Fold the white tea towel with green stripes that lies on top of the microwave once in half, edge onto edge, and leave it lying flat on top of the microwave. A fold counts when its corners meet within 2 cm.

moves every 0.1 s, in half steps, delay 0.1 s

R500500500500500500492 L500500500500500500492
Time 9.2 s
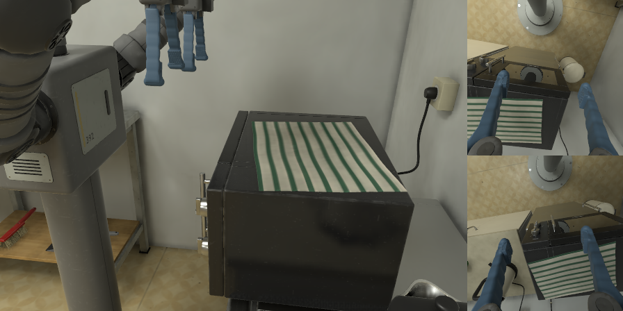C525 R468542428500600500514500599124e445506353 L476548486500600500514500599124e474506567

R506504496500506500500 L506504500500494500500
R517512491500518500481 L514508499500482500481
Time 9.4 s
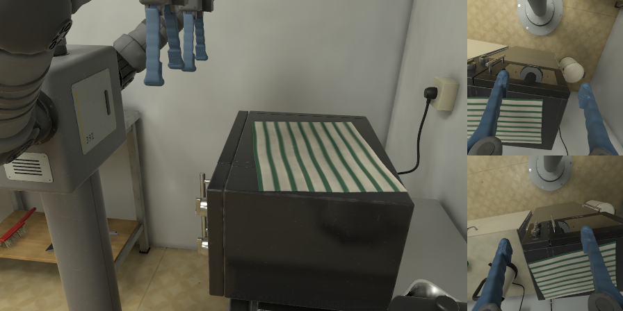C525 R468542428500600500514500599124e445506353 L476548486500600500514500599124e474506567

R533524481498530502500 L528516496502470500500
R546534474498540502476 L540524495502460502470
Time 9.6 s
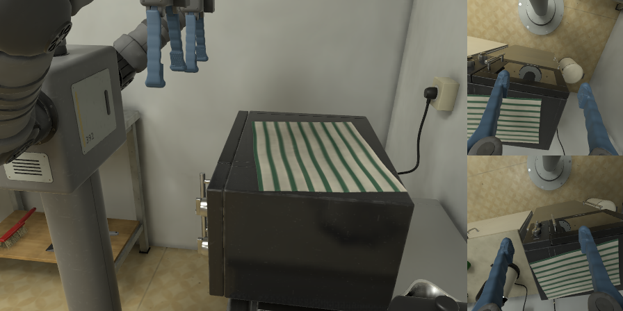C525 R469543427500600500520500598107e445506353 L477549486500600500508500600115e475507567

R558542467498544502500 L550532492502456502500
R565548463498548500488 L556536492502454502489
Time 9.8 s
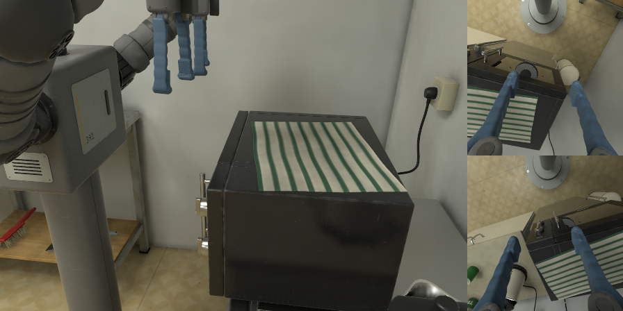C525 R473546425499600500531501595093e446508352 L481551486499600501497499600093e476507566

R569550461498548500500 L558538492502452500500
R569550461498548502489 L558538492502452500488
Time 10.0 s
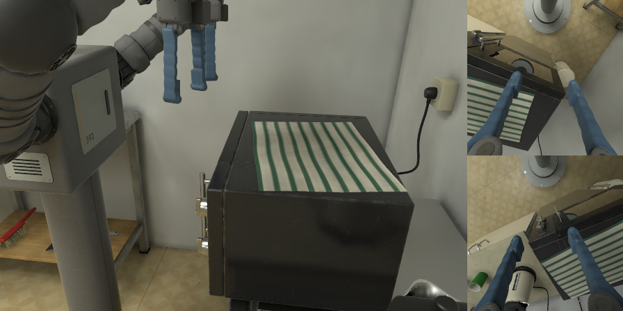C525 R479550422498600499544501590081e447510351 L485554485498600501483498599082e477509565

R567548463498546502500 L558538492502452500500
R565548463498548500488 L556538494502452500489
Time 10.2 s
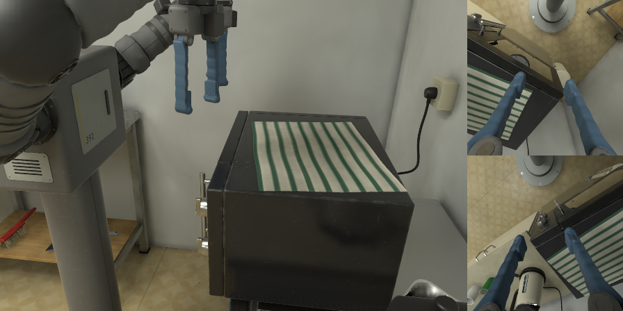C525 R485554419497600499556502583071e448513349 L490557484498600502469498595070e479511564

R562546465498548500500 L554538494502452500500
R562546465498548500489 L552536492500454500488
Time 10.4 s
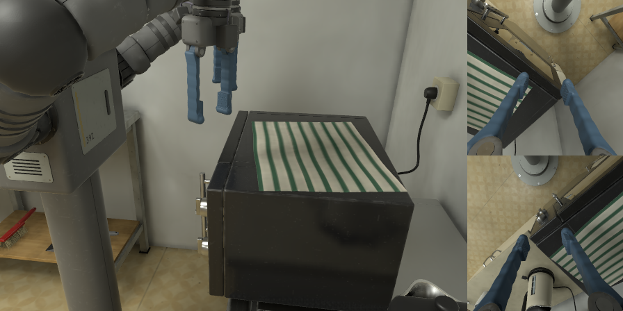C525 R490558416497600499567503574059e449516349 L495561484497600502456497590060e481513563

R560544467498546500500 L550534492500454500500
R558542467498546500496 L548534492502454502496
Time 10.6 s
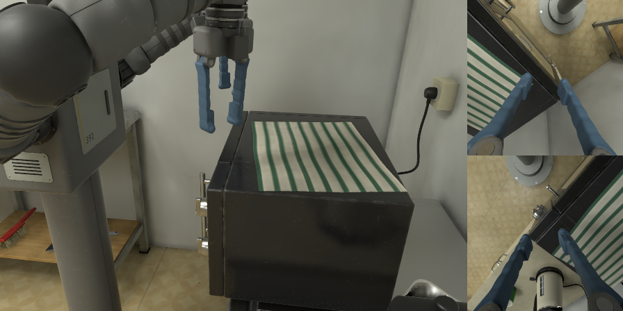C525 R495562413496600499577504564048e450518348 L499564483497600502445497583048e483514562

R552540470498548500500 L546534494502452502500
R550538470498548500500 L544532495502452500500
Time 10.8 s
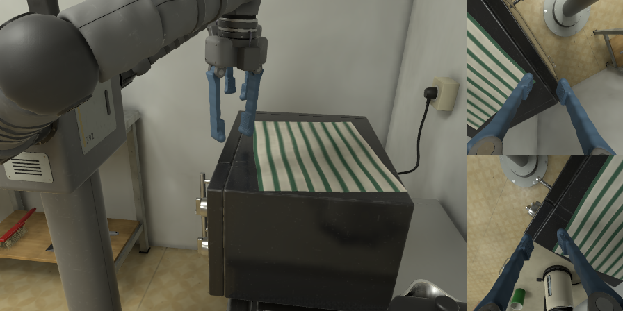C525 R500565410496600499585504553044e452520348 L503566482496600502434496575044e484516561

R548536472498548500500 L542532495502452500500
R548534474498546500500 L540530495502454500500
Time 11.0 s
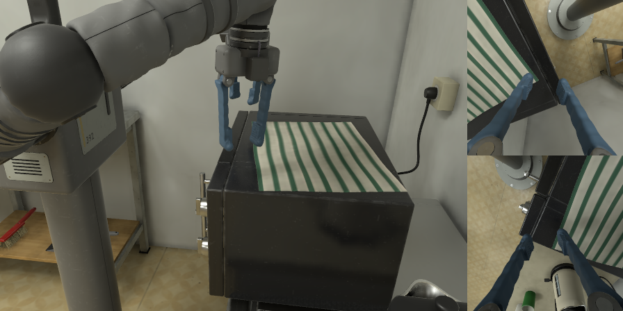C525 R504569408495600499591505540044e453523348 L507569482495600502424495564044e486518560

R544534477498546502500 L536530493502454500500
R540532477498548502500 L534528495502454500500
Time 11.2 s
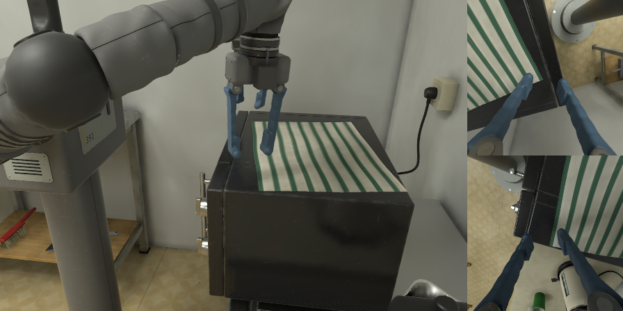C525 R508571405495600500596505528044e454524348 L510572481495600502416494554044e487520559

R533526481498548502500 L528524496502452500500
R527520484498548500500 L524520496500452502500
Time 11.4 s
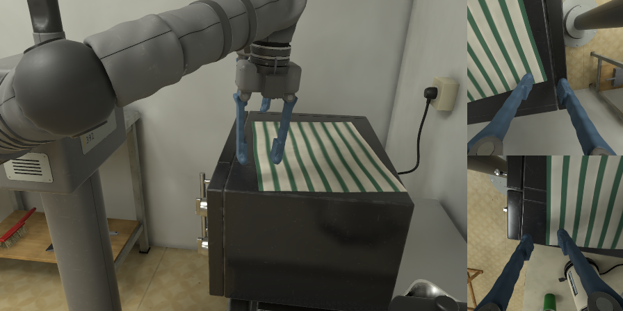C525 R512574403493600500599506514044e456526348 L513574481494600502409494542044e489521558

R521516488498542500500 L518516497500456502500
R515512493500536500500 L514512497500464500500
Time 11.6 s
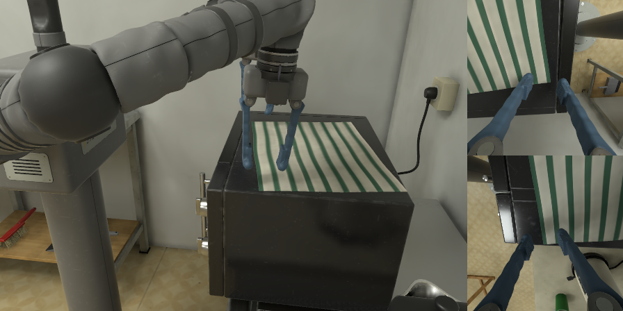C525 R514576402493600500600507500044e457528348 L515576481493600502404493528044e490523557

R510508495500524500500 L508508497502476500500
R506504498500514500500
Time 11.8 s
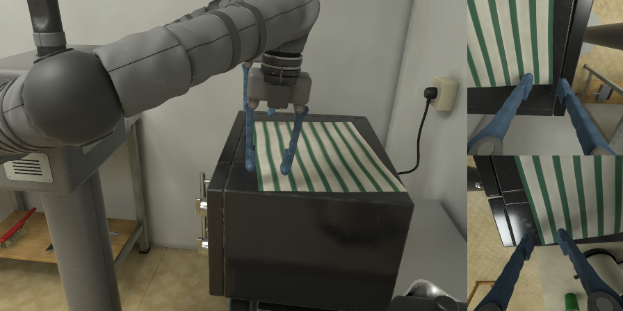C525 R515577402493600501599507490044e457529348 L516577480493600501402493518044e490524557

hold
L500500502500498500500
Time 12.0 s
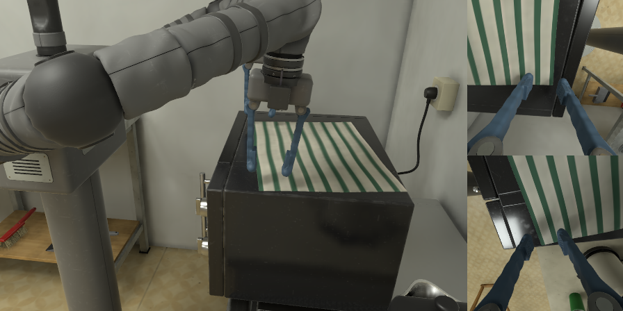C525 R516577401493600501599507486044e457529348 L516577480493600501401493515044e491524556

hold
hold
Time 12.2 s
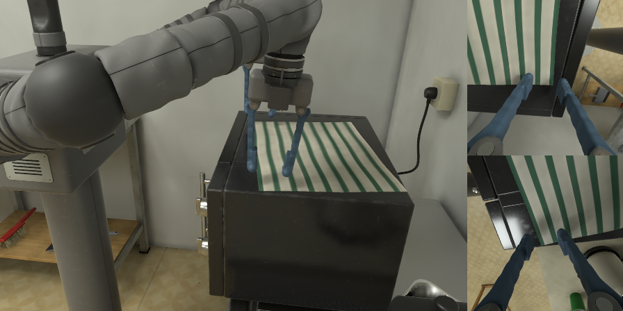C525 R516577401493600501599507486044e457530348 L516577480493600501401493514044e491524556

R500514498500498500500e504516496 L500514498
R500526498 L500528496498498500500
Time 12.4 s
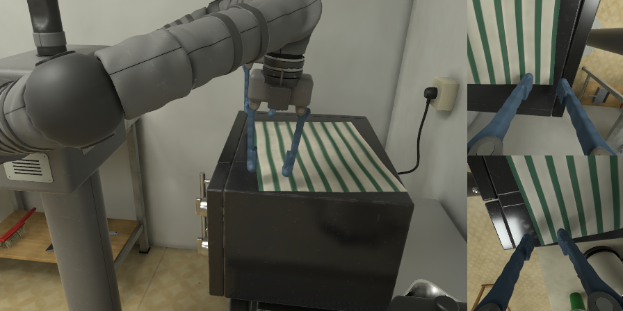C525 R516577401493600501599507486044e457530348 L516577481493600501401493514044e490525557

R500536498500498500500 L500538496
R498534500 L500536498
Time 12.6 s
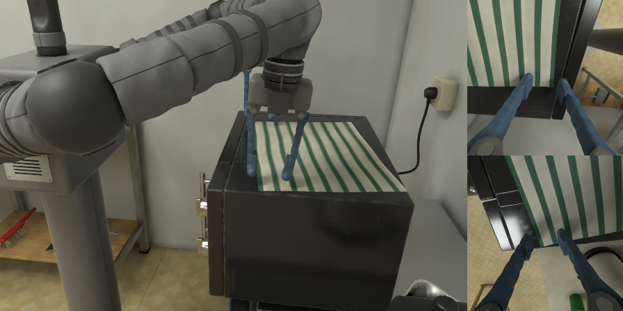C525 R516580401493600501599507486044e458531348 L516580480493600501401493514044e491526557

R486526503 L494524502
R474514504 L488514505
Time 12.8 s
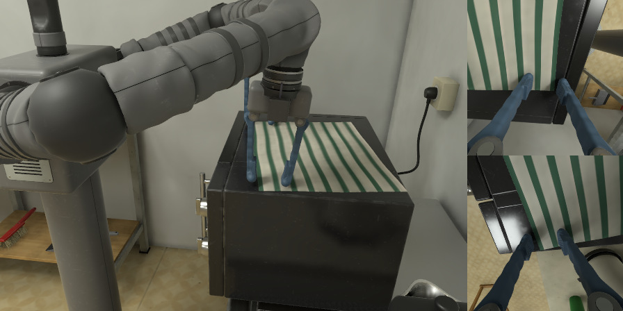C525 R515583401493600501599507487044e458533347 L516583480493600500401493513044e492528557

R455510510 L477510508
R441510513 L469510510
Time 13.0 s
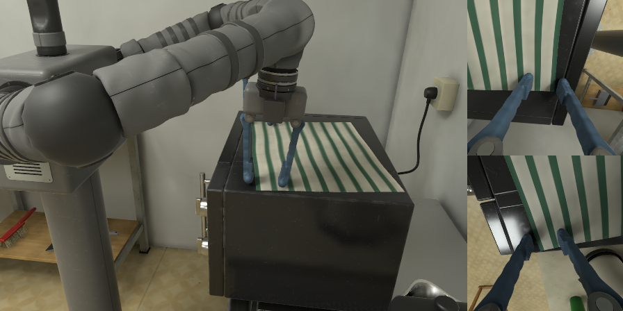C525 R513583402494600501599506487045e457534346 L515583480494600500401494513044e492528558

R431510515 L463510511502500502500
R427510516 L463510513
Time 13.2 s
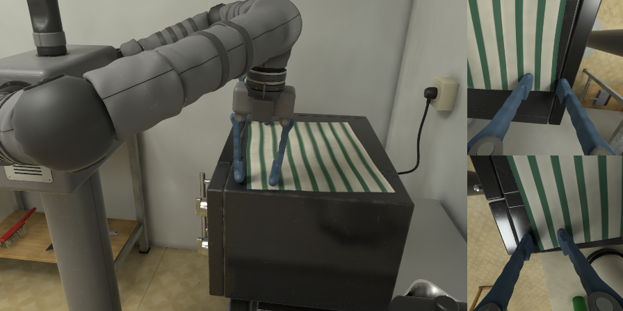C525 R509583403495600501599505487045e456535344 L513583481495600500401495513044e491528559

R429510513 L465510513
R433510513500500502500 L465510513500500502500
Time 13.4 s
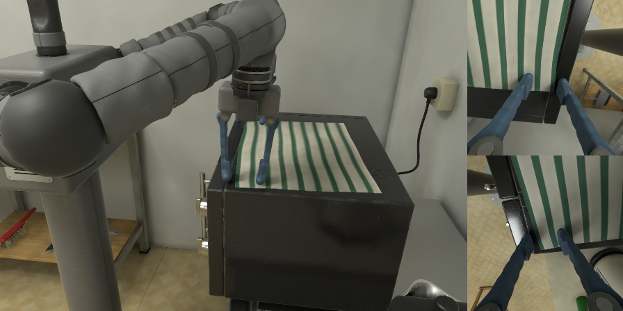C525 R503583404495600501599505487045e454535342 L510583482495600500401495513044e490528561

R443514512497500488500 L465514511499500488500
R453518510496500472500 L463518511496500472500
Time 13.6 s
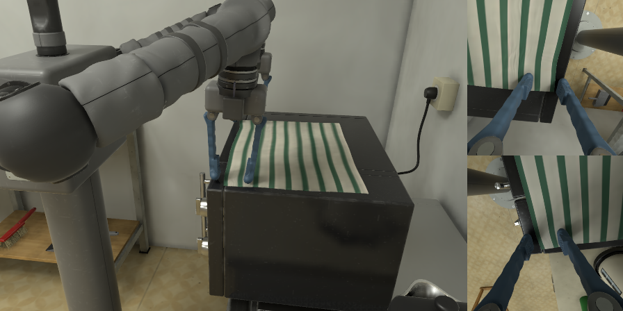C525 R498583405496600501599504487045e452536340 L507583483496600500401496513044e490529563

R463522509495500460500 L465520511495500460500
R468522506495500456500 L471522510495500456500
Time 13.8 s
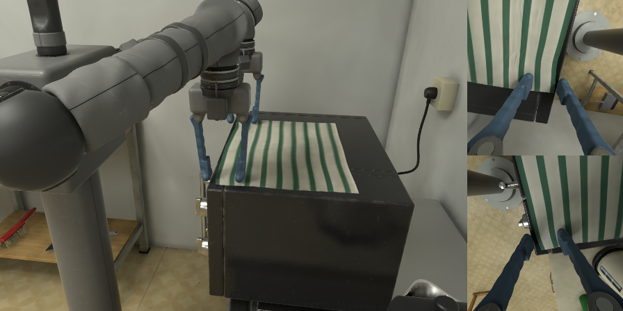C525 R494583406506600499599494487045e449537338 L505583484506600499401506513045e489529565

R476522504494500454500 L479522508494500454500
R482522503494500454500 L484522505494500454500
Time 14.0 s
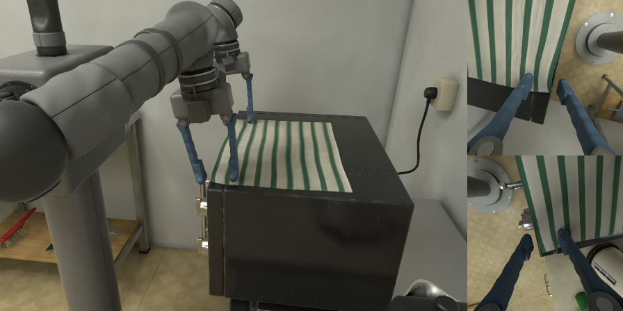C525 R492585406521598497597479487045e446538335 L503585484520598497403520513045e487529569

R488522503494498454500 L488522505494500452500
R494520500493500456500 L494518504495500456500
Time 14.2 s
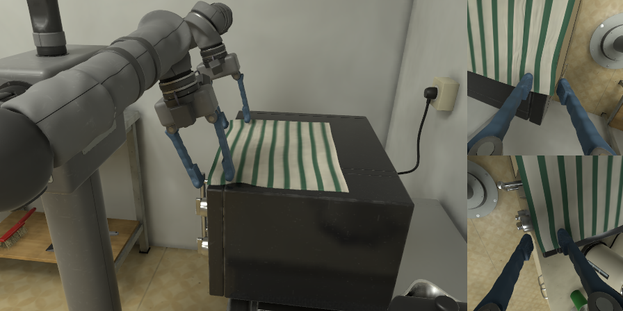C525 R491586407535594496593465487045e443539332 L502586485534594495407535513045e486529571

R502508500496500470500 L502508502496500470500
R510494499 L510494501
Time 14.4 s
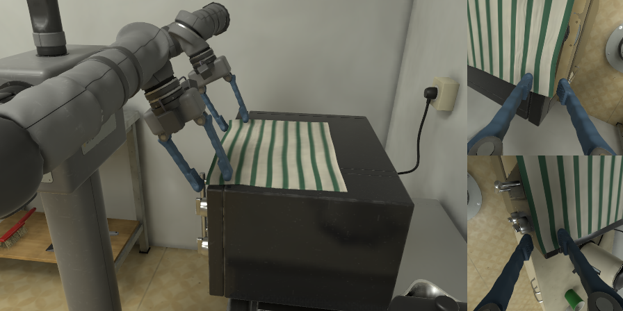C525 R491586407547588494587452488045e441540331 L501586485547588493413547512045e485528572

R514482497 L514482499
R514472499 L514472499
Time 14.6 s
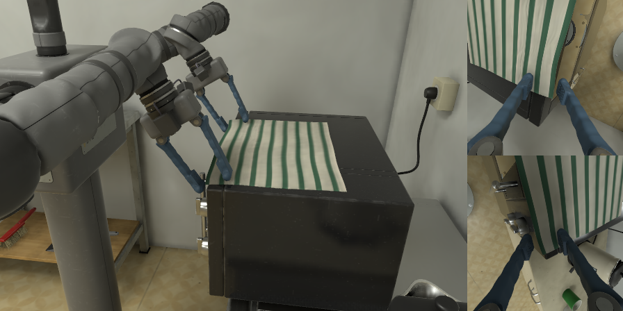C525 R491586407550586493585449488044e440541330 L502586485550586493414550512044e485528572

R508472499 L508472499
R506476500500500500460 L506476500500500500460
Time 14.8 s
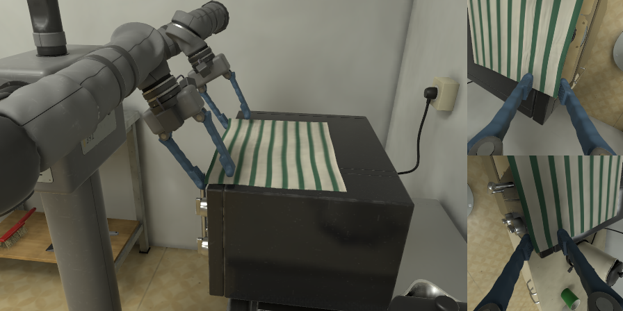C525 R492584406550586494586450488044e440540330 L503584485549587493414550511044e484527572

R502484500500500500460 L504484500500500500460
R500490500500500500460 L500490500500500500460
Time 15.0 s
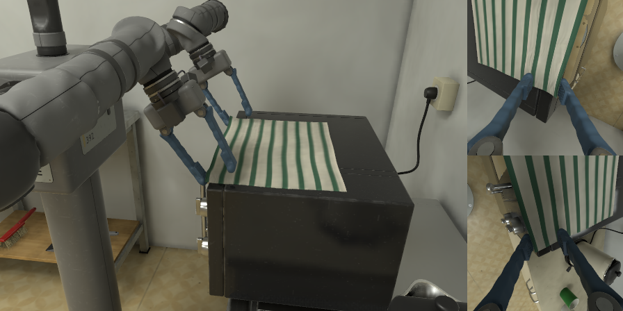C525 R493582406550586494586450489044e440539331 L504582485549587493414550511044e483526572

R498494500 L500494500
R500496500500500500471 L498496500500500500469
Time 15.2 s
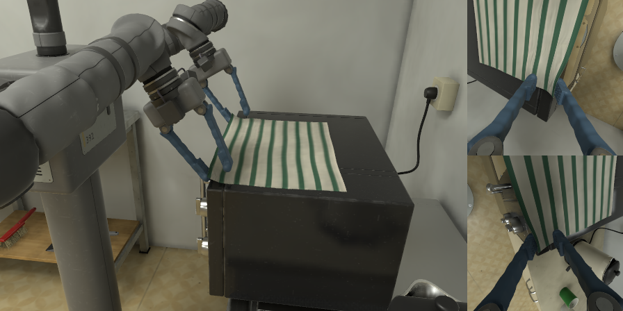C525 R493581406550586494586450488015e440538331 L504581485549587493414550511018e483525572

R498496500 L498496500
R500494500500500502500 L500494500
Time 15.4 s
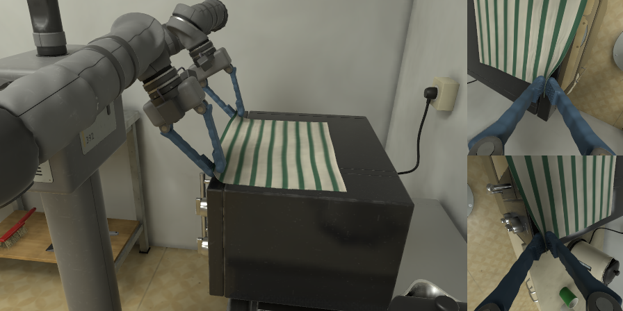C525 R493581406550586494586450488002e440538331 L503581485549587493414550511002e483525572

R504482500501500512500 L504480500503500510500
R512464499502500520500 L512464499504500520500
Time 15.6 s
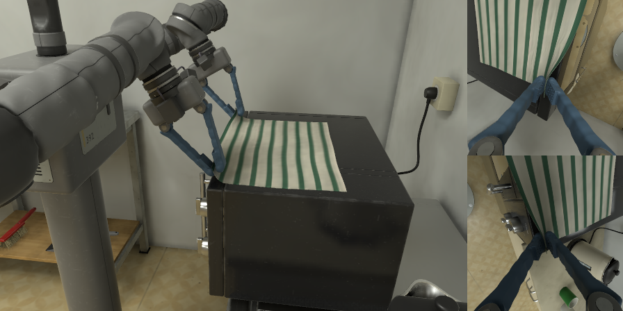C525 R493580406549587494586450488002e440538331 L503580485549587493414550512002e483525572

R520448498502500526500 L520448496504500526500
R528442496504500526500 L528442496504500528500
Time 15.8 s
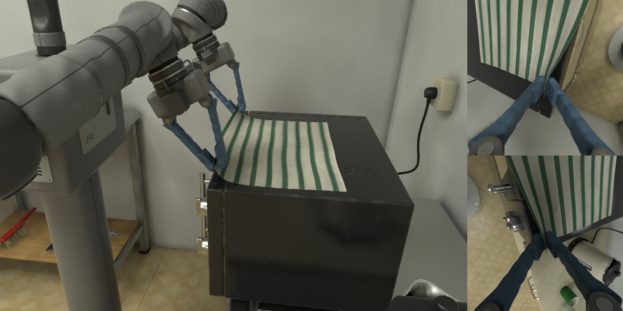C525 R494577406544590494589456488002e441536332 L505577485544590494411544512002e483524572

R530444496504500524500 L532446496502500524500
R530454496504500520500 L532454496501500518500
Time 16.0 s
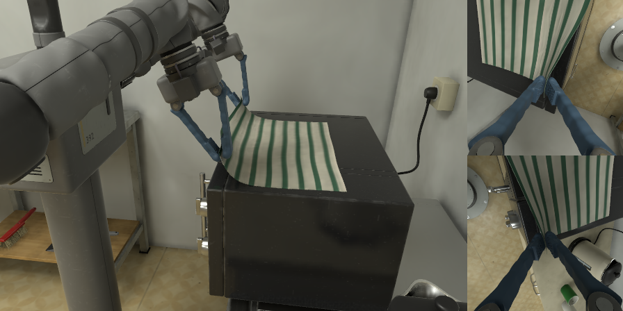C525 R496572406536593495592463488002e442533334 L507572484536593495408537513002e482522571

R522470498 L522472498501500512500
hold
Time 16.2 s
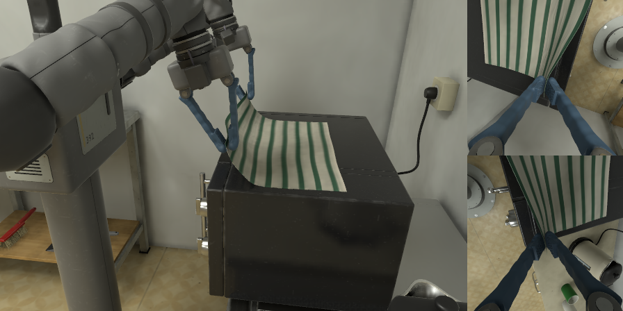C525 R499568406531595496594469487002e443530336 L510568484531595495406531513002e482520570

hold
hold
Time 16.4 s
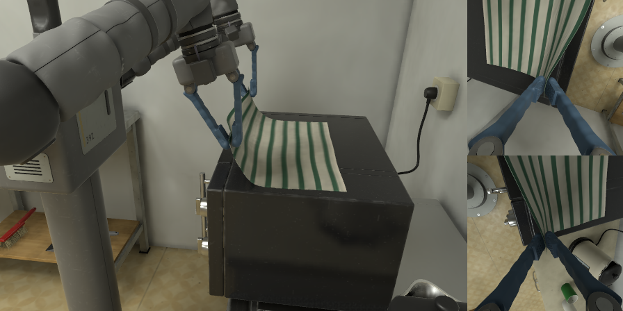C525 R500567406530595496595470487002e444529337 L510567484530595495405530513002e482520569

L500500500
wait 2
R514490497500500506500 L512490499502500506500
R534476495501500514500 L532476496503498514500
